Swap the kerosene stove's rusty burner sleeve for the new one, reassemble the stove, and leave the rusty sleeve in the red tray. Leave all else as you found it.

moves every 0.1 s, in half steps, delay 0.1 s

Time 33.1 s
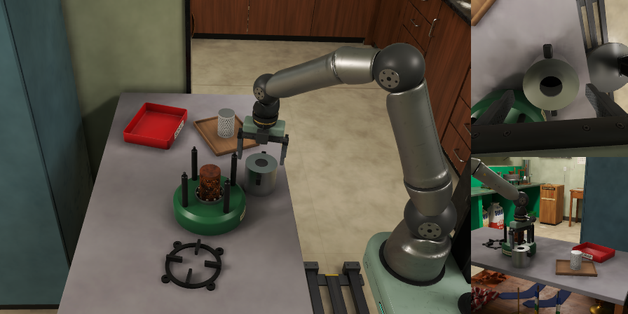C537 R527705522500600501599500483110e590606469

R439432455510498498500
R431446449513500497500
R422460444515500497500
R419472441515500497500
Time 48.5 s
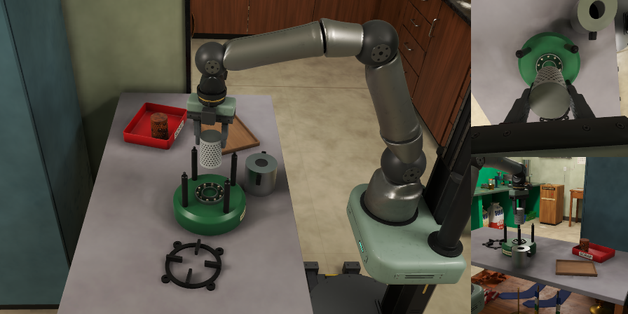C537 R492682496500600500599500484054e581608500

R500592500499502502500e482508506
R500588500
R502570501500500500500
R500548500
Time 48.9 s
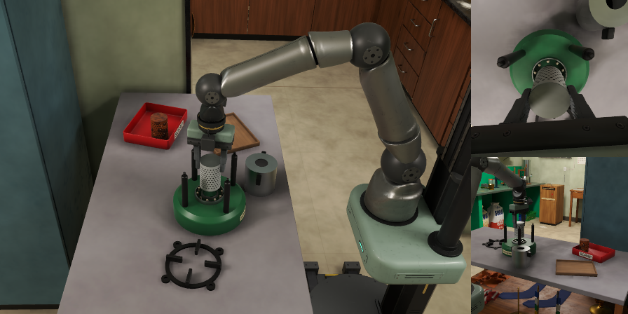C537 R493701496500600500599500484054e577610500

R500532500
R500522500
R500510500
R500502500
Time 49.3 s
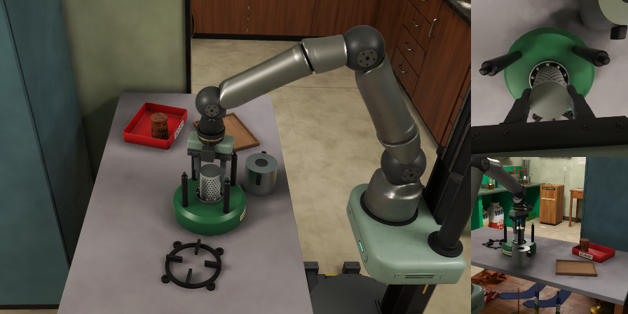C537 R493706496500600500599500484054e575611500

hold
hold
R500502500500500500526
hold
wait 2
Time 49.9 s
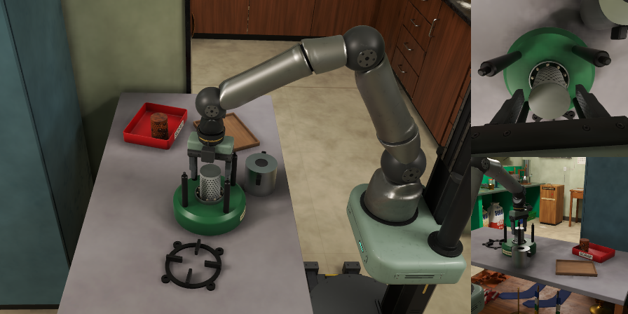C537 R493706496500600500599500484080e575611500

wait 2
R502480501
R506460505
R525448520
R548450536
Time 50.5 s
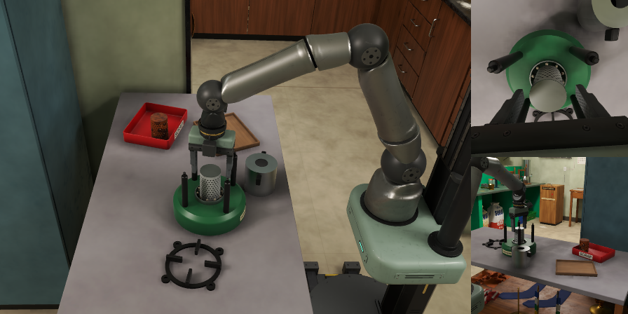C537 R495699498500600500599500484080e580609501

R571470553
R581498562500500500530
R582522564
R580538563
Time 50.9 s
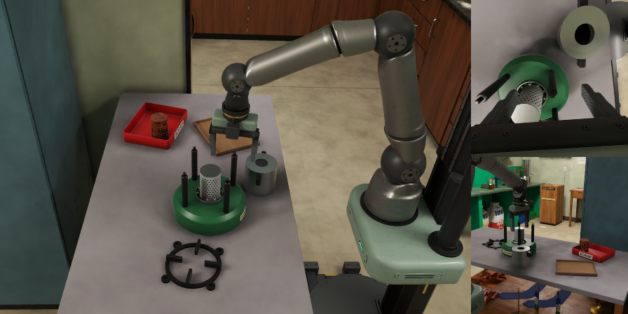C537 R512697511499600500599501484110e595603505

R577548558
R569550551
R551542539
R534530525
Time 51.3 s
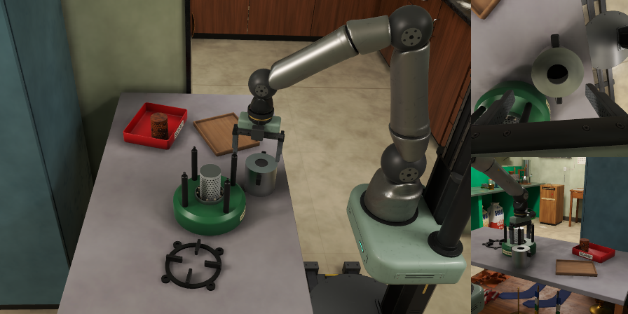C537 R526708522499600500599501484110e602601507

R517514514
R505504504
hold
hold
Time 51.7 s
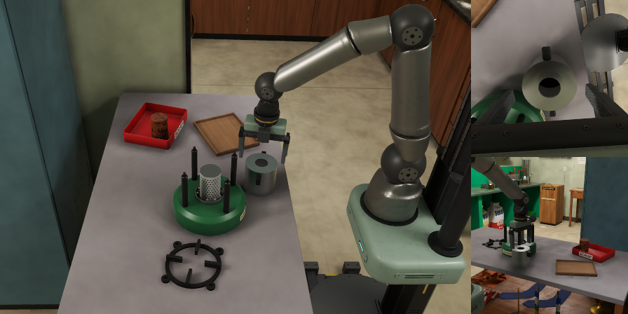C537 R529710523500600500599500484110e602601507

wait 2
R500514500
R500530500
R500540500
R500544500
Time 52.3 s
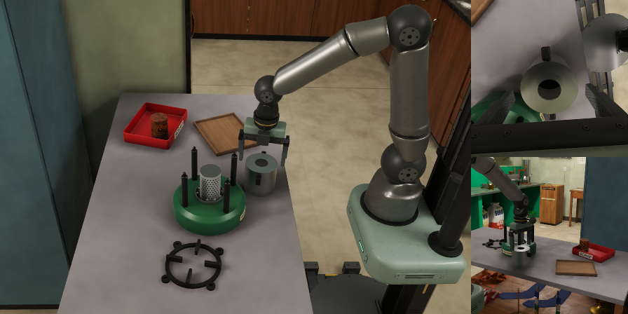C537 R528714523500600500599500484110e599602508

R500538500
R500526500
R502512501
R500504500
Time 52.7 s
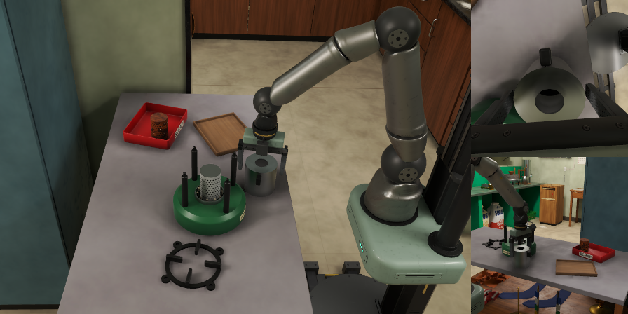C537 R529721523500600500599500484110e595603508

R500500500
R500500500500500500470
hold
hold
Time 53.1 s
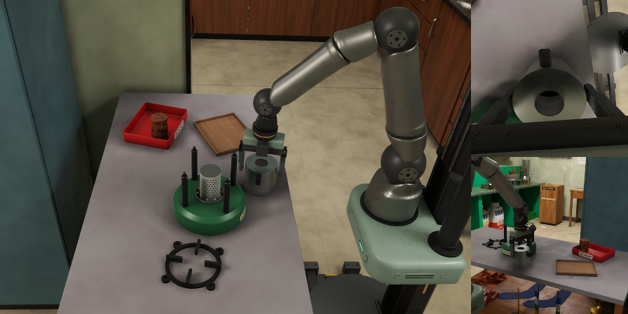C537 R529721523500600500599500484093e595603508

hold
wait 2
R500482500
R500462500
R500436500
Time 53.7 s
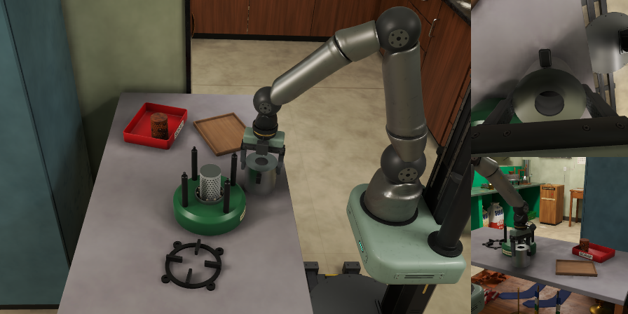C537 R529717523500600500599500484093e597602508

R498416499
R495402496
R492398494
R488398490
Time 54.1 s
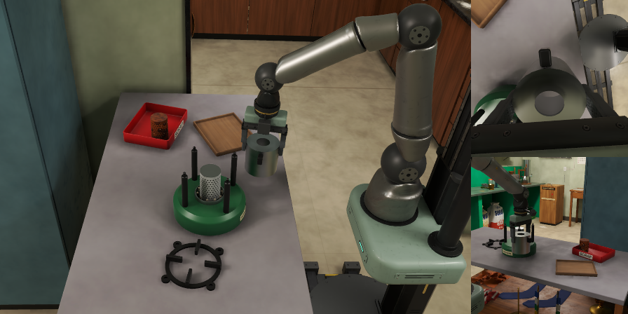C537 R528697523500600500599500483093e608600507

R482400488
R472406480
R460416470
R443438456
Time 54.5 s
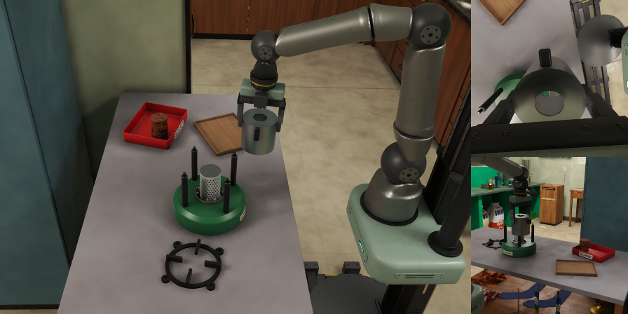C537 R522676518500600500599500483093e610599506

R429460447
R423484442
R420500440500498500500
R422510441
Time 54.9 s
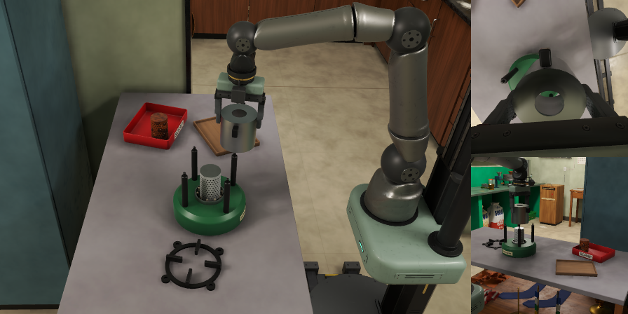C537 R505671505500600500599500484093e595603504

R428514446
R448512460
R466508472
R483502486
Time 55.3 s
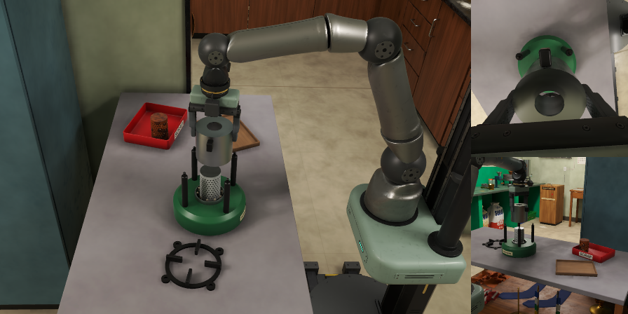C537 R493674496500600500599500484093e583607501

hold
hold
hold
R500516500
R500538500
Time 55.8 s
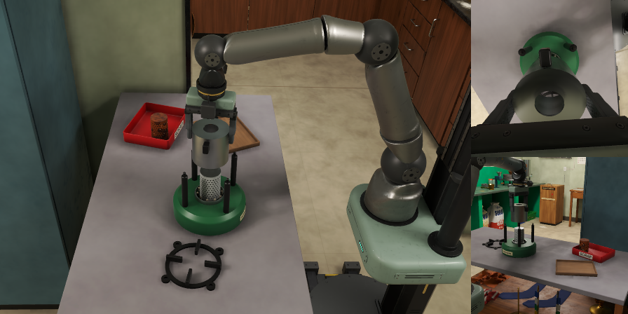C537 R492674495500600500599500484093e582607501

R500564500
R502582501
R502590501
R500588500
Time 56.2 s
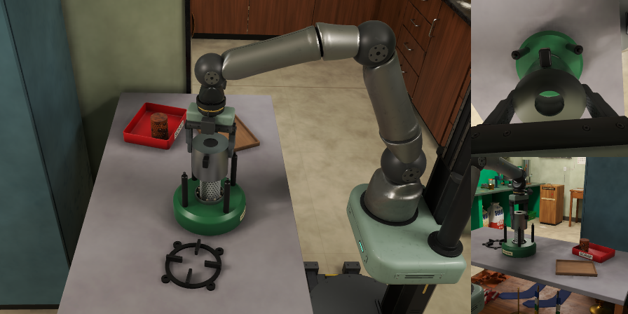C537 R492690496500600500599500484093e579609500

R500570500
R500548500
R500530500
R500520500
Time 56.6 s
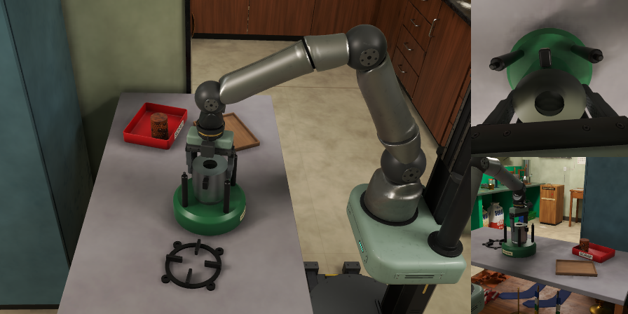C537 R492704496500600500599500484093e575611500

R500510500
hold
hold
R500502500500500500517
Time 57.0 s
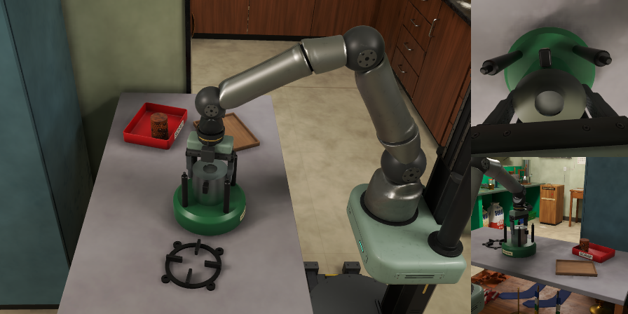C537 R492706496500600500599500484093e575611500

hold
hold
hold
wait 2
R500480500
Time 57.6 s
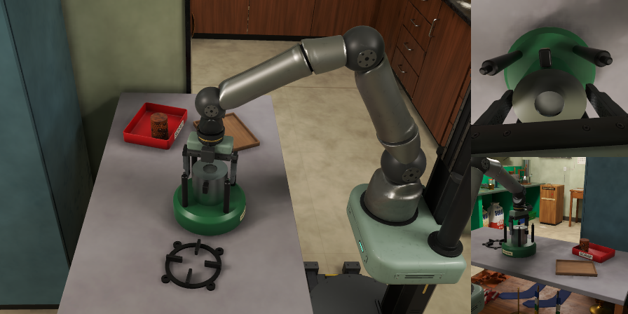C537 R492706496500600500599500484110e575611500

R501460498
R499440494
R497430485
R494436457
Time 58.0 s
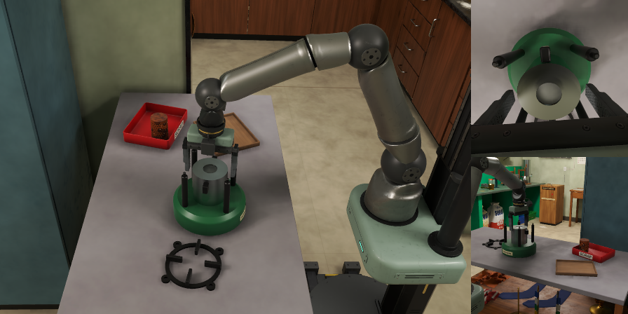C537 R492696495500600500599500484110e579609500

R489452429500500500460
R484486409500500500460
R483520404500500500460
R484554412500500500460
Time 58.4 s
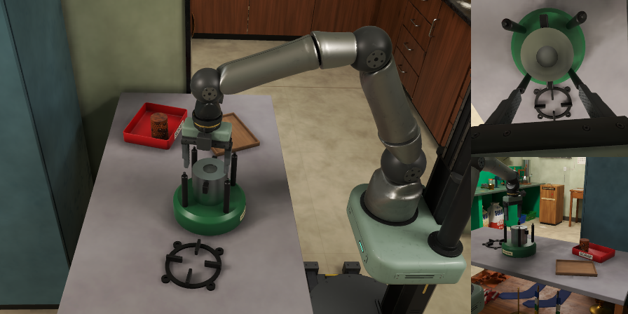C537 R490689478500600500599500484065e576612494

R488576426500500500465
R490590440e462530477
R491596451
R494596467
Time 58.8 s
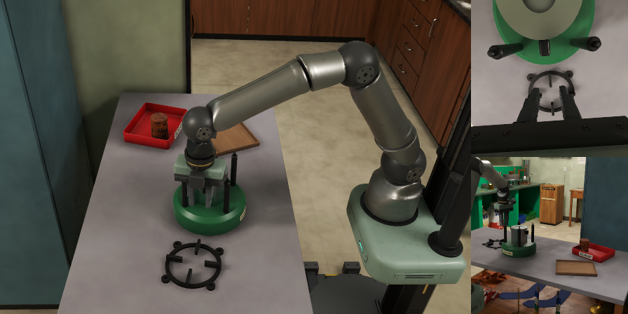C537 R487706462500600500599500484030e567618487

R496592473
R497572482
R499550489
R501524496
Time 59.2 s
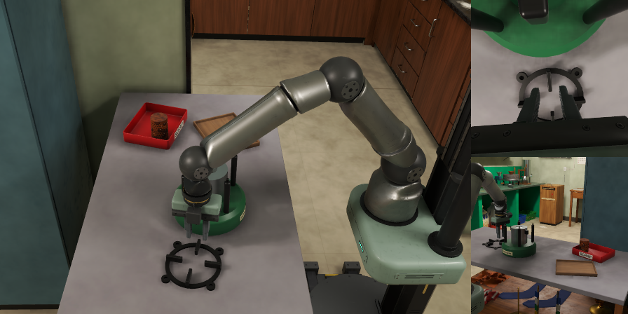C537 R486725457500600500599500484030e561624483

hold
hold
hold
R500518500
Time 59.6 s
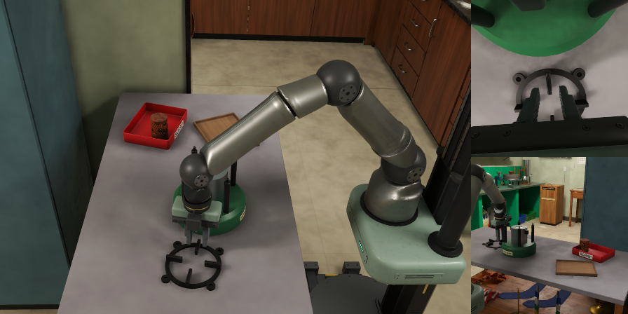C537 R486726457500600500599500484030e561624483

R500534500
R500536500
R500528500
R500518500
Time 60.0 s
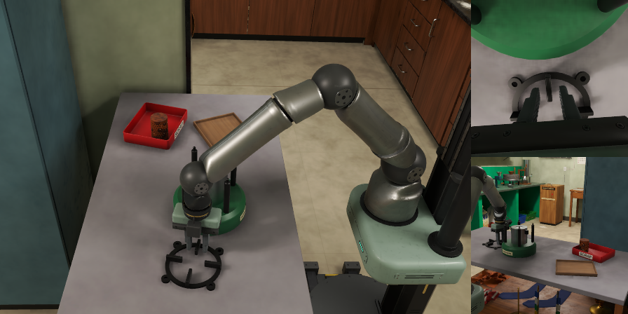C537 R486733457500600500599500484030e558627482

hold
hold
R500498500500502500470
hold
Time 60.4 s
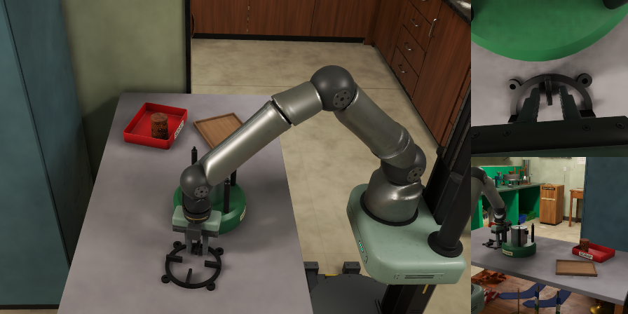C537 R486734457500600500599500484015e558627482

R500500500
hold
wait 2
R500482500
R499462502
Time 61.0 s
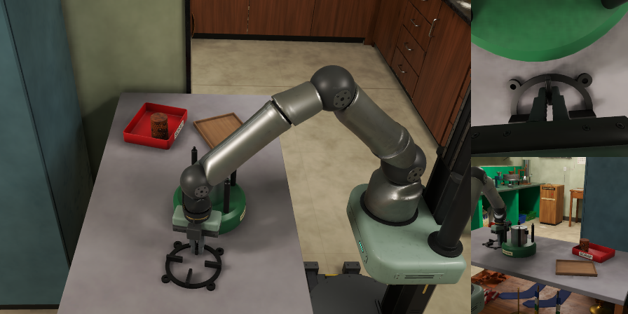C537 R486733457500600500599500483008e559627482

R499434502
R500414503
R502400507
R503398515
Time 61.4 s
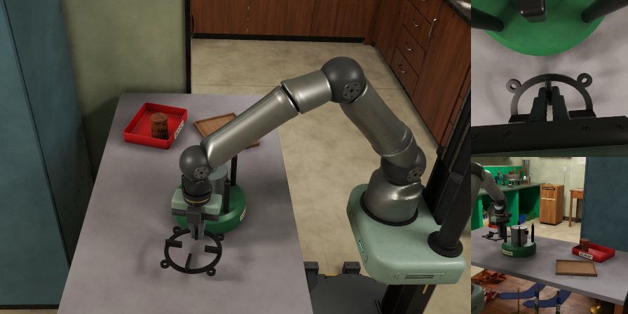C537 R486715458500600500599500484008e565621485

R504398524
R505402532
R506410546
R509420562
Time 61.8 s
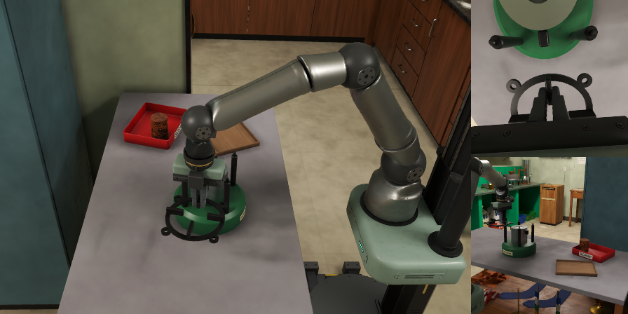C537 R487694465500600500599500484008e572614489

R513436575
R516454588
R517476596
R515492598
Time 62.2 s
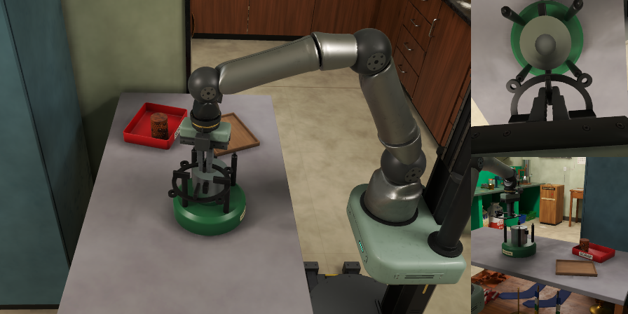C537 R491684487500600500599500484008e579609497

R515504595
R514510587
R511512566
R507508545
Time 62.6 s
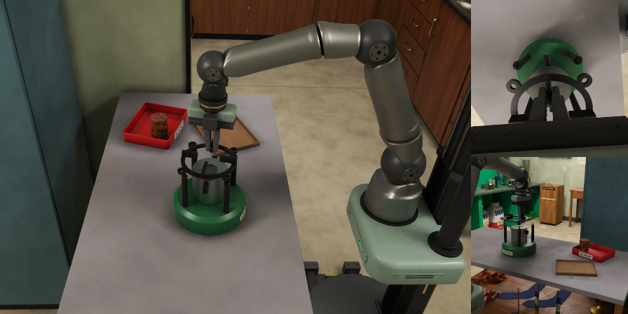C537 R494686503500600500599500483008e582608502

R503504521
R501500506
hold
hold
R498514499497500500500
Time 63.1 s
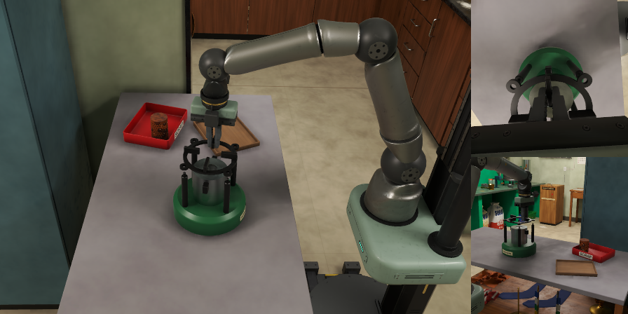C537 R494686506500600501599500483008e582608503

R498528499e491502508
R500530500e492502506
R500522500e495502503
R501512498
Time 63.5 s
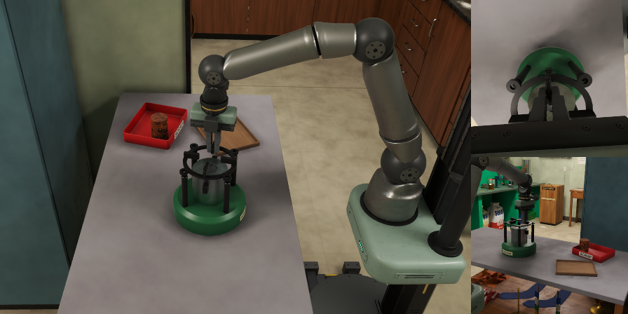C537 R494692506500600500599500483008e581608504

hold
hold
hold
R500502500500502500523
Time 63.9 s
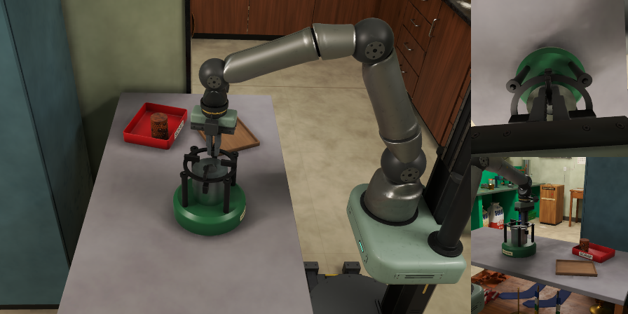C537 R494693506500600500599500484008e581608504

hold
hold
hold
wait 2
R500480500
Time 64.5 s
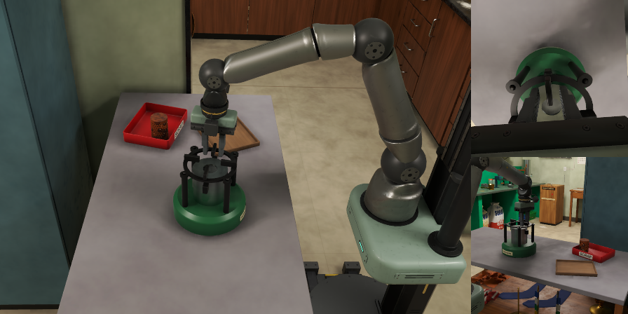C537 R494693506500600500598500483031e581608504

R498458499
R498432493
R496414483500500500540
R495410465500500500540
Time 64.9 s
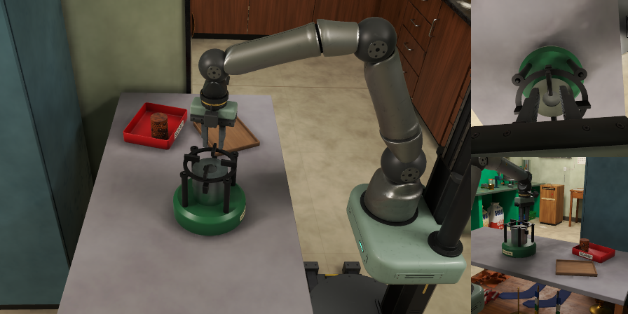C537 R493682505500600500598500483033e583607503

R492422450500498500540
R492446452500500500539
R494468464
R497486479
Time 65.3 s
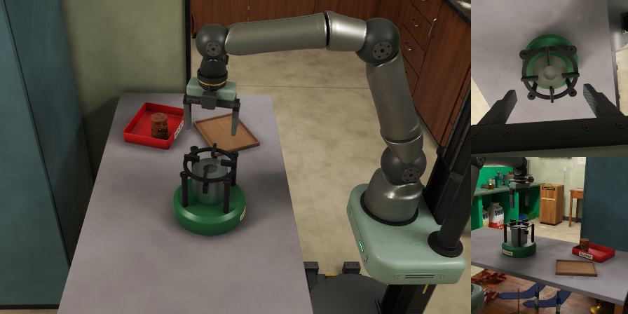C537 R492667495500600500598500483110e582607501

hold
R500500500
hold
hold
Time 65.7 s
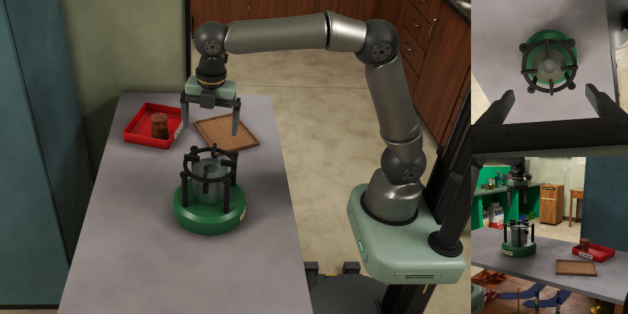C537 R492666493500600500598500483110e582607500

hold
hold
hold
hold
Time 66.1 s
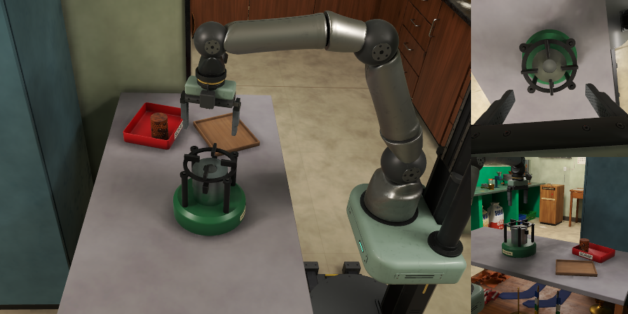C537 R492666494500600500598500483110e582607501

hold
hold
hold
hold
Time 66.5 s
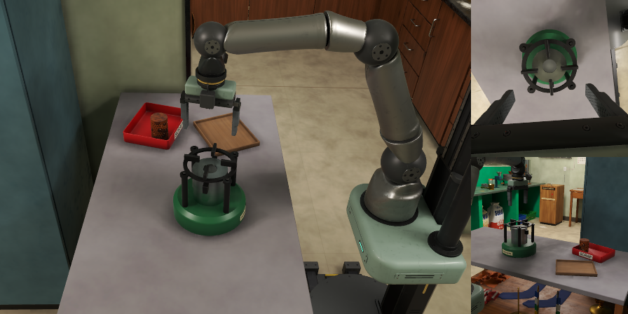C537 R492666494500600500598500483110e582607501

done
